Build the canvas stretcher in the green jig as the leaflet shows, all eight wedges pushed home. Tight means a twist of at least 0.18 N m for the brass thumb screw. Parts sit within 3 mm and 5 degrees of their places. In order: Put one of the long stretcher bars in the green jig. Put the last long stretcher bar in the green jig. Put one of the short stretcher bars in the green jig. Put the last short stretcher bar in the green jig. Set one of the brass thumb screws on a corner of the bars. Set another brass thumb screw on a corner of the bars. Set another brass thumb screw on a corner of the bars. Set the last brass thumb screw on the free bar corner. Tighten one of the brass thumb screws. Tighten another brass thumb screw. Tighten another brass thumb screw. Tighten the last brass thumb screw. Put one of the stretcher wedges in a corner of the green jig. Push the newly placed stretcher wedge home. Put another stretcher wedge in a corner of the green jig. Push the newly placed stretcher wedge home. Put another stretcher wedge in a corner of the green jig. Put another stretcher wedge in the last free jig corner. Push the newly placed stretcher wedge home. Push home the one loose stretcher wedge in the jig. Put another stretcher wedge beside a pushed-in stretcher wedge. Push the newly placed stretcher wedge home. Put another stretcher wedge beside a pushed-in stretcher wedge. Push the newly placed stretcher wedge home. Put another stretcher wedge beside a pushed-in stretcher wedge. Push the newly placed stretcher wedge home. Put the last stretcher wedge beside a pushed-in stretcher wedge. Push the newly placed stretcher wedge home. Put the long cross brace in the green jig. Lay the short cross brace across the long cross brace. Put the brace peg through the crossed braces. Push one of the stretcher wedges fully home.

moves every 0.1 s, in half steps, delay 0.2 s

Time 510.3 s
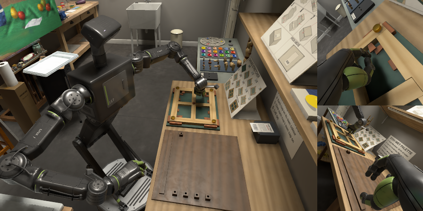C538 R470692383533586538558449564036t515522624i524572625m506572625r490540566l478539559e371645356 L567716555499600500479500402000t533422594i529390621m505460564r490463559l478463554e514633577

L484430446500526500500
L479442421500530500500
L476456404500532500500
L473466397500534500500e534492470
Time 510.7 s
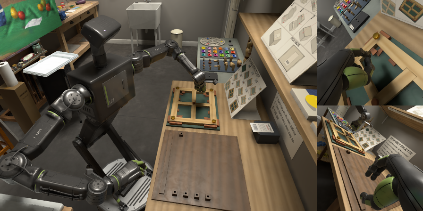C538 R470692383533586538558449564036t515522624i524572625m506572625r490540566l478539559e371645356 L564702543500600500461500408000t533422594i529390621m505460564r490463559l478463554e513631579

L473472397500536500500e538490461
L473472397500536500500
L471472397500536502500
L471472397500536502500
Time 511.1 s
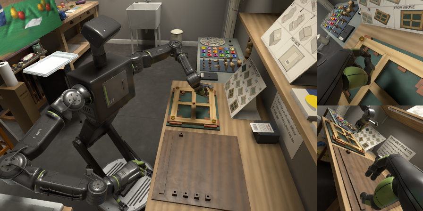C538 R470692383533586538558449564036t515522624i524572625m506572625r490540566l478539559e371645356 L559696521500600501439501421000t533422594i529390621m505460564r490463559l478463554e520630570

L473474399500534500500
Re500500500 L474474403498530500500e537486434
L474476412498526500500e532482439
L480478425500522500500
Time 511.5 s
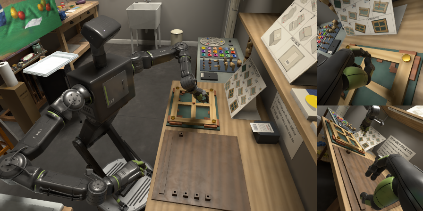C538 R470692383533586538558449564036t515522624i524572625m506572625r490540566l478539559e371645356 L553690498500600501421500439000t533422594i529390621m505460564r490463559l478463554e529628557

L483482442500516500500
L488486457498510500500
L493492474498506502500
L496496491
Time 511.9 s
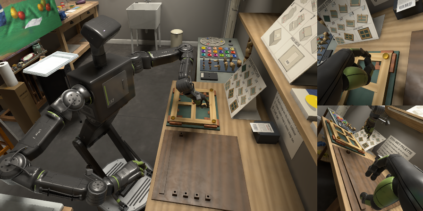C538 R470692382533586538558449564036t515522624i524572625m506572625r490540566l478539559e371645356 L550686484500600501414501450000t533422594i529390621m505460564r490463559l478463554e534626546

L498498500500502500500
hold
hold
hold
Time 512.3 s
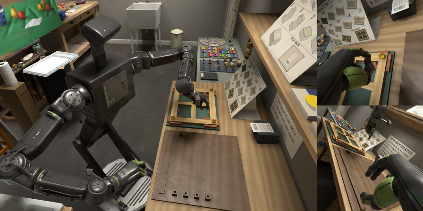C538 R470692382533586538558449564036t515522624i524572625m506572625r490540566l478539559e371645356 L549686483500600501413500451000t533422594i529390621m505460564r490463559l478463554e534626545

hold
L497498504
hold
L499498504
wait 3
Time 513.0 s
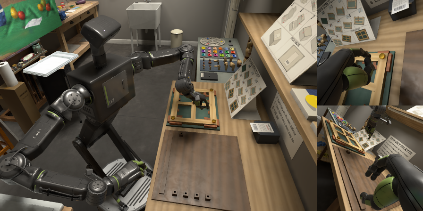C538 R470692382533586538558449564036t515522624i524572625m506572625r490540566l478539559e371645356 L549686483500600501413500451000t533422594i529390621m505460564r490463559l478463554e534626545

Lt499507508i499500501m500501505
Lt497527523i496501501m500500523r500504511l501502504
Lt490561532i494503503m499474553r499493542l501502528
Lt487576521i494504502m499441554r496460561l498479550
Lt486562506m499443535r498435549l492440545
